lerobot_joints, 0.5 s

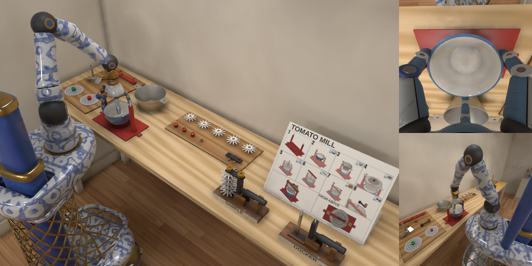R joints -39 25 -56 131 30 40 -81, 382 -65 886, -3 -2 -100, 74 67 -4, 130, tips 0 -75 148, 62 35 147, -64 36 147. Torso joints 510. Base. Camera -864 -1056 1987, 71 32 -63, 40 -91 0
{"j1.pos": -38.9, "j2.pos": 24.9, "j3.pos": -55.9, "j4.pos": 130.8, "j5.pos": 29.9, "j6.pos": 40.0, "j7.pos": -80.6, "grip.pos": 92, "thumb_x.pos": 0.0, "thumb_y.pos": -75.1, "thumb_z.pos": 147.6, "index_x.pos": 61.6, "index_y.pos": 35.3, "index_z.pos": 147.3, "middle_x.pos": -63.6, "middle_y.pos": 35.8, "middle_z.pos": 146.7, "t1.pos": 509.9, "forward.pos": 0.0, "left.pos": 0.0, "turn_left.pos": 0.0}

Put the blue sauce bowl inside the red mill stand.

{"j1.pos": -35.5, "j2.pos": 26.9, "j3.pos": -52.2, "j4.pos": 131.5, "j5.pos": 33.1, "j6.pos": 37.3, "j7.pos": -83.5, "grip.pos": 96, "thumb_x.pos": 0.0, "thumb_y.pos": -78.8, "thumb_z.pos": 147.9, "index_x.pos": 63.9, "index_y.pos": 36.5, "index_z.pos": 147.2, "middle_x.pos": -66.7, "middle_y.pos": 37.8, "middle_z.pos": 147.3, "t1.pos": 509.9, "forward.pos": -0.1, "left.pos": -0.1, "turn_left.pos": 0.0}
